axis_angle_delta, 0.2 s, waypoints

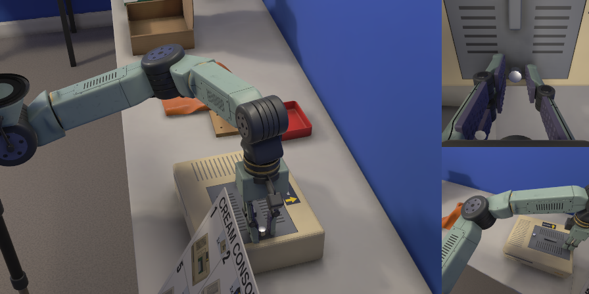R 681 -345 881, 0 0 -100, 100 2 0, 23. Camera 436 -1158 1706, 17 78 -60, 97 -24 -4

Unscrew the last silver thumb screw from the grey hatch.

position: 0.0 0.0 0.0; rotation: 0.00 0.01 -1.00 11.8; gripper: 0.8
